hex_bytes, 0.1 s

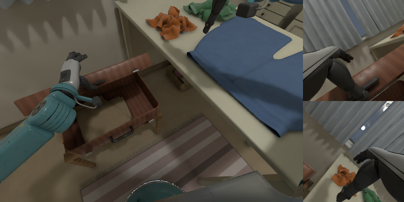R 132 170 411, -25 87 43, -45 -49 74, 96, tips 15 -12 123, 22 106 124, 4 106 125. L -232 343 338, 6 73 68, 28 64 -71, 96, tips 15 10 122, 21 -106 124, 4 -107 125. Base. Head -14 58. Camera 1124, 0 85 53, 100 0 0

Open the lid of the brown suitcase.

8008008008008008000008008008008008008008008008007E875B7FA79D8057D8000800800800800800800800800800800800800800800
